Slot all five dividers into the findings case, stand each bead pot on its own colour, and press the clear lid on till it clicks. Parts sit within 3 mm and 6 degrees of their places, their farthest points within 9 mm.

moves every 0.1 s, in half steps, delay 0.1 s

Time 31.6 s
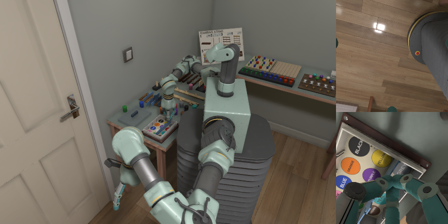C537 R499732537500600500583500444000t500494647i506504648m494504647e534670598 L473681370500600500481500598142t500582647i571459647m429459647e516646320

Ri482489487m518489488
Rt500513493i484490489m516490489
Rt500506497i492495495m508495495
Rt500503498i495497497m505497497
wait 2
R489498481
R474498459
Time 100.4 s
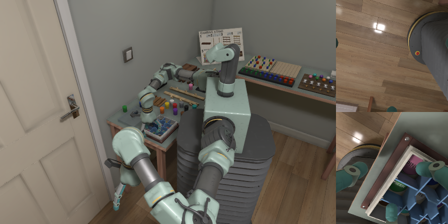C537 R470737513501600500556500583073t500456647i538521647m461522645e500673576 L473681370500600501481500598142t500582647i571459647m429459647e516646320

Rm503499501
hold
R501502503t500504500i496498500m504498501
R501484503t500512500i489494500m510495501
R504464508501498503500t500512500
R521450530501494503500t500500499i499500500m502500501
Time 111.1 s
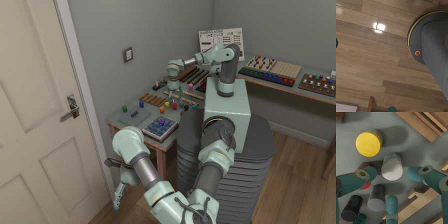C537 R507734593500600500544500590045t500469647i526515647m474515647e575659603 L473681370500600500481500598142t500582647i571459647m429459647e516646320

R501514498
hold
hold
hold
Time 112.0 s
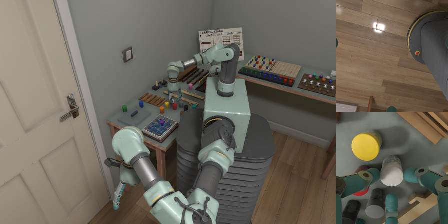C537 R507737593500600500544500590036t500473646i522513647m478513646e574660603 L473681370500600500481500598142t500582647i571459647m429459647e516646320

Rt500503501i497498501m502498501
Rt500497501i502501501m501499502
Rt500502499i498498499m501500500
Rt500506498i493495497m505498498
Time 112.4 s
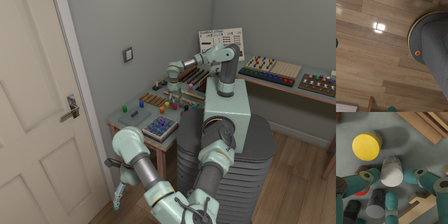C537 R507737593500600500544500590033t500474647i521513647m481511647e575660603 L473681370500600500481500598142t500582647i571459647m429459647e516646320

Rt500510496i489493495m509495495
Rt500509496i489492494m509495495
R503486499t500509497i490491495
R503464499i492489495m503498499
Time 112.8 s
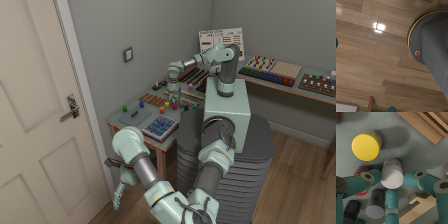C537 R507737593500600500544500590023t500477646i517514646m489506642e574660603 L473681370500600500481500598142t500582647i571459647m429459647e516646320

R498434492
R493410474t500509497
R482414440502498501500i493488496m501500500
R471440402503494499500
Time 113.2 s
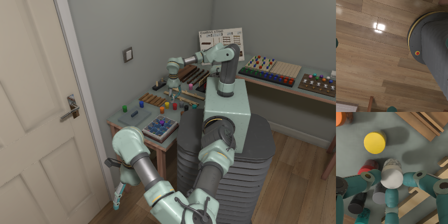C537 R506725590500600500544500590022t500477646i517514646m490506643e575658603 L473681371500600500481500598142t500582647i571459647m429459647e516646320

R462470372501492498500
R456488356500492500500i494487496m502500499e388506503
R455496350500494500500e372506497
R454496349500494500500e359504488
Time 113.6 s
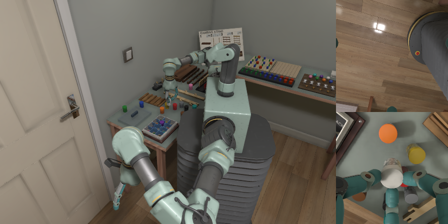C537 R499722568500600501540499592022t500476646i518513647m490506642e559660604 L473681370500600500481500598142t500582647i571459647m429459647e516645320

R455498350500492500500
R455496350500492500500
R457496351500492500500
R457498354497492501500
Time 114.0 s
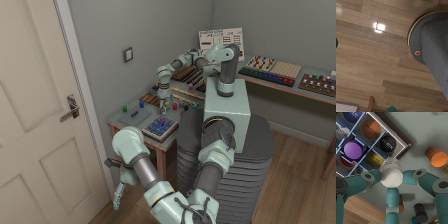C537 R491722544500600501536499593022t500476647i519512647m491507642e534661599 L473681370500600500481500598142t500582647i571459647m429459647e516646320

R464502373
R474510401497496501500
R484512437
R493508467500498500500
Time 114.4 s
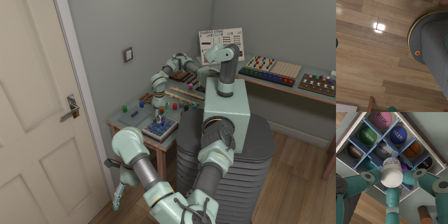C537 R485723526500600500534499594022t500476647i519512647m491506642e515664590 L473681370500600500481500598142t500582647i571459647m429459647e516646320

hold
hold
hold
hold
hold
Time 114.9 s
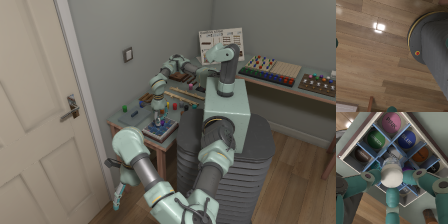C537 R485723525500600501533499594022t500476647i519512647m491506642e513664588 L473681370500600500481500598142t500582647i571459647m429459647e516646320

hold
R502498504
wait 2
R502498501
hold
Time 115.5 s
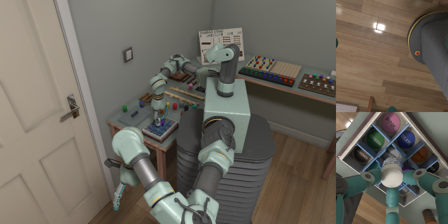C537 R485724525500600501533499594022t500476647i519512647m491506642e513664589 L473681370500600500481500598142t500582647i571459647m429459647e516646320

hold
R503518499499500504500
R503538499498500506500
R504556498
R503562499
R503552499
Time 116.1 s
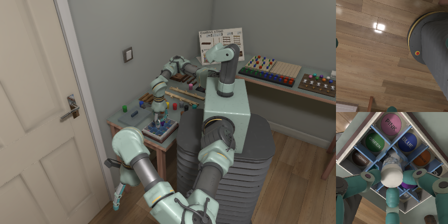C537 R485730525498600500533501594022t500476647i519512647m491506642e514669589 L473681370500600500481500598142t500582647i571459647m429459647e516646320

R502536501
hold
hold
hold
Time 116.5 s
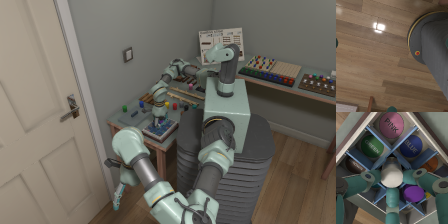C537 R485735525498600500533501594022t500477646i519512647m491506642e515672589 L473681370500600500481500598142t500582647i571459647m429459647e516646320

R502502501i491488494m500499500
hold
hold
R502498501t500504499i495494498
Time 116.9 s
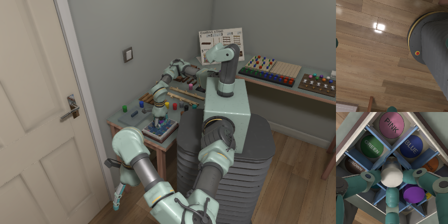C537 R485736525498600500533501594022t500477646i519512647m491506642e515672589 L473681370500600500481500598142t500582647i571459647m429459647e516646320

Rt500501500i500500501m500501500
Rt500498500i501501500m499501500
R502494501t500497500i502501500m497502501
R502478501t500496499i503501499m496503500
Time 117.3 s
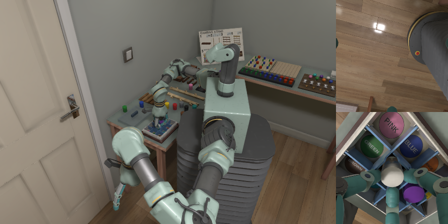C537 R485736525498600500533501594026t500475647i521513647m490507642e515672589 L473681370500600500481500598142t500582647i571459647m429459647e516646320

R502460508t500494500i505502499m491505502
R503456543500498500500t500494500i504502499m490505503
R505462583t500498501i502501500m490505504
R507478620501498498500t500501500m493503502
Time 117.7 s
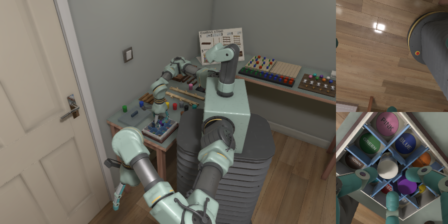C537 R485731528498600500533501595039t500469646i525515647m482511644e516669590 L473681370500600501481500598142t500582647i571459647m429459647e516646320

R508488637501496498500m495502501
R509496645499496497500
R508498644
R507500641501496498500
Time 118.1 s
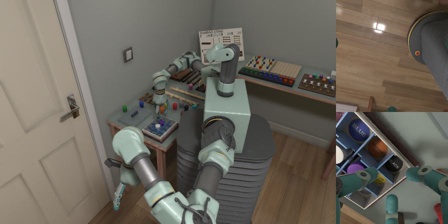C537 R486729552499600500531501595042t500471646i525515647m476514646e538663600 L473681370500600500481500598142t500582647i571459647m429459647e516646320

R506504629501496498500
R507514598
R506522564500498500500
R504518534
